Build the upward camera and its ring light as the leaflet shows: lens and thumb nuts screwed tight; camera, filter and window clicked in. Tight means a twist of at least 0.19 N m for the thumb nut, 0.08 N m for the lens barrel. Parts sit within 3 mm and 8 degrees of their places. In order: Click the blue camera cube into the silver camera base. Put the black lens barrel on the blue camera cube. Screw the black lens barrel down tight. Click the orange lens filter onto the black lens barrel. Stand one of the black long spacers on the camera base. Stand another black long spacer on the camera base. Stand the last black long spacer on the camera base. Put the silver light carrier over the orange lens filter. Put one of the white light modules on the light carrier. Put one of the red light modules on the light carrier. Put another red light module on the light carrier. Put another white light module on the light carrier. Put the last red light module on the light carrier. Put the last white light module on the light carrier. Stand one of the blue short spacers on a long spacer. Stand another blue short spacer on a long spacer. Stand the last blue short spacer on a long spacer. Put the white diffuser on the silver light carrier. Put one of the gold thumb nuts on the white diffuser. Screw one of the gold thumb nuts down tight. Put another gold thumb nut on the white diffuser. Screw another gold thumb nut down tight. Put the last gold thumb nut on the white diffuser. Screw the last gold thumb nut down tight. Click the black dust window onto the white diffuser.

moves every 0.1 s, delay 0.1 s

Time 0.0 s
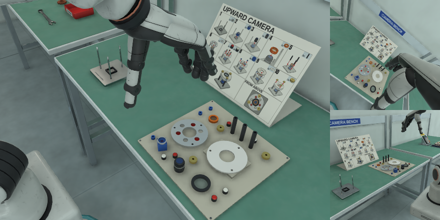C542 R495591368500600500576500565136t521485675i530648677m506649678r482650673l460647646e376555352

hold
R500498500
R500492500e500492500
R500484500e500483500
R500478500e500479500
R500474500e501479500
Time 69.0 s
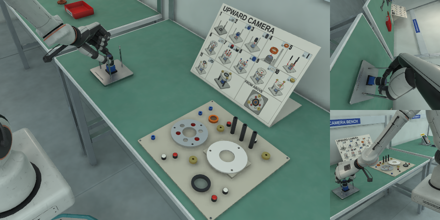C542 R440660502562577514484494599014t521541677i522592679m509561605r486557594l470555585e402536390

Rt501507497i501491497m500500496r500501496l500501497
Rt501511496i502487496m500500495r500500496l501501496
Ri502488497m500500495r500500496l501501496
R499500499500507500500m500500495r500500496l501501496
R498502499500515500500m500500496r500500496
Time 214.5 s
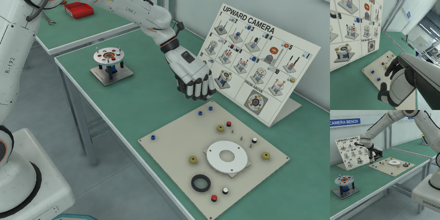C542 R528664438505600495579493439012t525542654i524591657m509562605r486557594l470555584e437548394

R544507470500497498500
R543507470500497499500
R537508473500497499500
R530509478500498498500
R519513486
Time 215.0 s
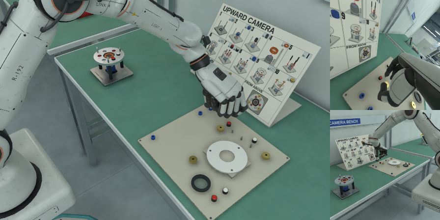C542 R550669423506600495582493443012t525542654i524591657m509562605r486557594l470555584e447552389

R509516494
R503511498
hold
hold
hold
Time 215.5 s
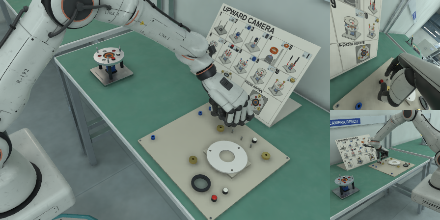C542 R552674422507600495582492443012t525542654i524591657m509562605r486557594l470555584e450555389

hold
hold
R499499500
R499499501
hold
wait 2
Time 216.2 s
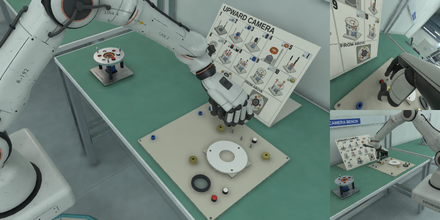C542 R552674422507600495582491443012t525542654i524591657m509562605r486557594l470555584e450555390

R500504499500499500500
R500508499
R500508499
R500505499
hold
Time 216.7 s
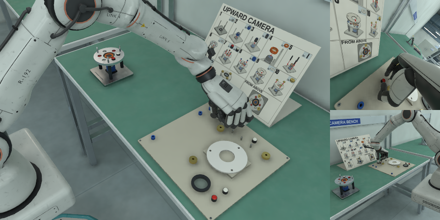C542 R553677422507600495583491444012t525542654i524591657m509562605r486557594l470555584e451556390

R499500499
hold
hold
Rt500502501i501497500
Rt500505501i501495500
Rt500504500i501494500
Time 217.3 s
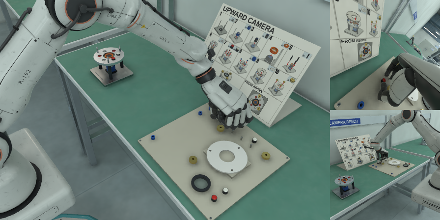C542 R552678422507600495583491444009t525545655i525588657m509562605r486557594l470555584e451556390

Rt500503500i500494500
Rt500502500i500494500
Rt499503500i500494500
Rt500504499i501494499
Rt500504499i501494499
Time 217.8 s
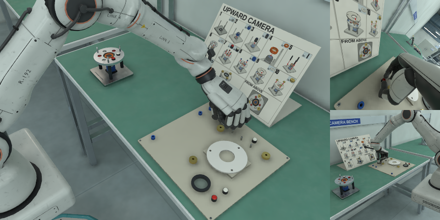C542 R552678422507600495582491444000t524550655i526580657m509561605r486557594l470555584e451556390

Rt500499500i500498500
Rt500501499i500497498m500500499r500500499l500500499
Rm500500496r500500496l500501497
Rt500504499i500497498m500500496l501500496
Rm500500496r500500496l501501497
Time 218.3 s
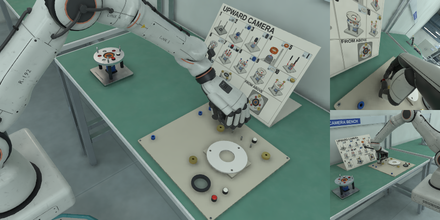C542 R552678422507600495582491444000t524549655i526579657m509562602r486557590l470556581e451556390

Rm500500496r500501497l500501497
Rr499501497
hold
R500495499
R499489500
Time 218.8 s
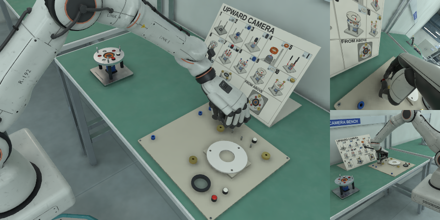C542 R553677422507600495583491444000t524549655i526579657m509562598r486557587l469557578e451556390

R494482503
R486479507
R477482514
R469488519
R462491524499499500500
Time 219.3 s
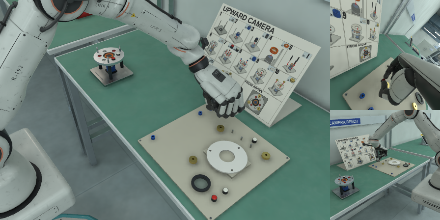C542 R543669428508600495582491444000t524549655i526579657m509562598r486557587l469557578e444550390

R457490527
R456490528500499501500
R456490527
R456490527
R456490528
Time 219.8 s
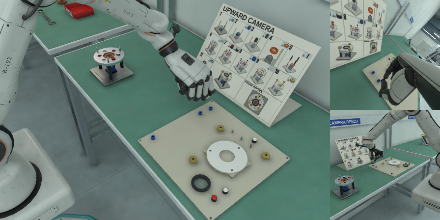C542 R519663443508600495583490445000t524549655i526579657m509562598r486557587l469557578e431545394

R457490527500499501500
R455490528
R455490527
R456489528
R456490527
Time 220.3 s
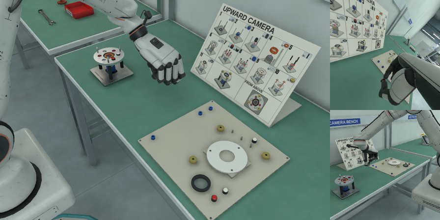C542 R496658459509600495584490446000t524549655i526579657m509562598r486557587l469557578e421543397

R455490528500499502500
R456490527
R457490527500499501500
R456490527
R455490527
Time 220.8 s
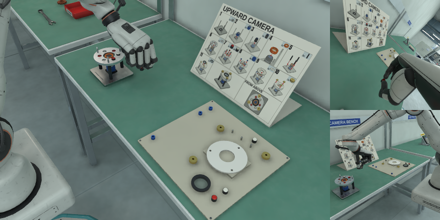C542 R472652474508600495584490447000t524549655i526579657m509562598r486557587l469557578e411545403

R456490527
R456489528501499501500
R456490527
R456490527
R457491526500499501500
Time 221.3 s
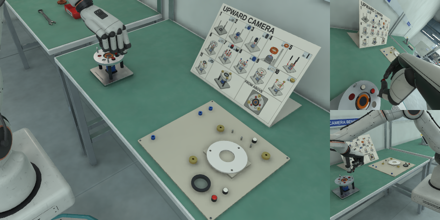C542 R447647490508600495585490448000t524549655i526579657m509562598r486557587l469557578e402550410

R461492524
R468497520
R475504515
R486514508
R495519503
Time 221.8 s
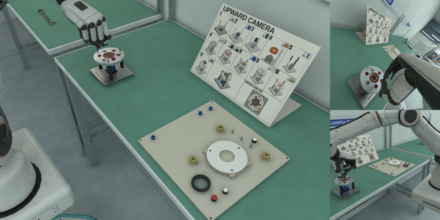C542 R432648500508600495585490448000t524549655i526579657m509562598r486557587l469557578e396557418

R499520500
R500517499
R500509498
hold
hold
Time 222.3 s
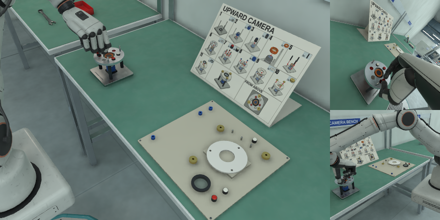C542 R432655500508600495585491448000t524549655i526579657m509562598r486557587l469557578e396559419

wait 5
R500498498
hold
hold
hold
R501500500
R502501501
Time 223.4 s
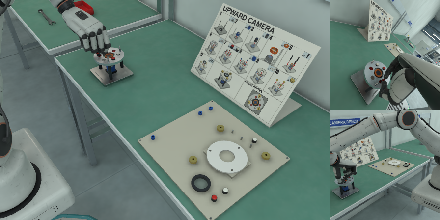C542 R432655500508600495585491448000t524549655i526579657m509562598r486557587l469557578e396559419

R502502501
R501503500
R500504499
R500503498
hold
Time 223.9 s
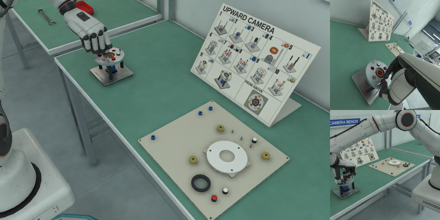C542 R432657501508600495585491448000t524549655i526579657m509562598r486557587l469557578e397560420

R500500499
R500500499
hold
Rt501503499i500498500m500500499r500501499
Rt500501500i500499500
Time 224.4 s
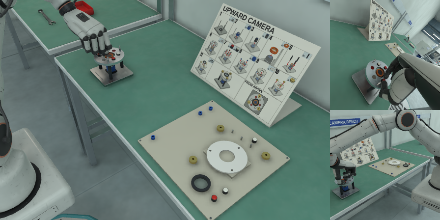C542 R432657501508600495585491448000t524549655i526579657m509562598r486558587l469557578e397560420

Rt500499500i500501500m500500501r500499500
Rt500498500i500502500m500500501r500499500
R500499499500499500500t500498500i500503500
R500494499t500495500i499507500m500500502r500500502l500499502
R500487498t501493499i499510499m500500503r500500503
